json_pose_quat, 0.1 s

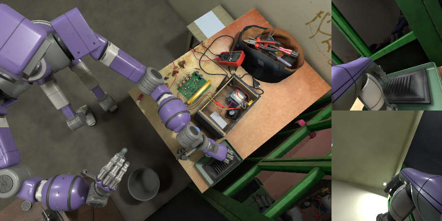R 560 102 378, -30 91 28, 26 -21 94, 52, tips 14 14 124, 21 80 126, 4 80 125, -12 81 122. L 763 402 31, 29 20 -94, -78 -52 -35, 52, tips 16 -11 124, 21 -77 125, 4 -79 125, -12 -78 122. Camera 648 189 1001, -19 14 -97, 57 82 1
{"right": {"position": [0.560, 0.102, 0.378], "rotation": [0.198, 0.039, -0.598, -0.776], "gripper": 0.052, "thumb": [0.014, 0.014, 0.124], "index": [0.021, 0.080, 0.126], "middle": [0.004, 0.080, 0.125], "ring": [-0.012, 0.081, 0.122]}, "left": {"position": [0.763, 0.402, 0.031], "rotation": [0.158, -0.868, 0.463, -0.084], "gripper": 0.052, "thumb": [0.016, -0.011, 0.124], "index": [0.021, -0.077, 0.125], "middle": [0.004, -0.079, 0.125], "ring": [-0.012, -0.078, 0.122]}}

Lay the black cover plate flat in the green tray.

{"right": {"position": [0.560, 0.102, 0.377], "gripper": 0.051, "thumb": [0.015, 0.013, 0.124]}, "left": {"position": [0.758, 0.402, 0.040], "gripper": 0.053, "thumb": [0.015, -0.011, 0.125], "index": [0.021, -0.080, 0.125], "ring": [-0.012, -0.079, 0.122]}}
